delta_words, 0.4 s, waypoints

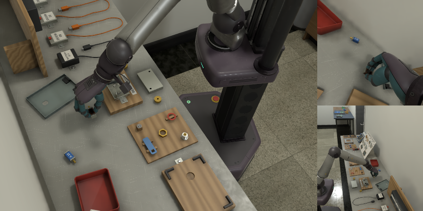R -162 972 687, 1 100 1, -88 1 -47, 11, tips 15 34 124, 23 60 125, 5 60 125, -10 42 56, -22 41 51. Base. Camera 1013, 4 80 59, 100 -6 0

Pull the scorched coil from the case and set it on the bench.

R left 2 down 23 near 3 tipaway 0 close 11t501514496i499493498m500493498r500500500l501499501
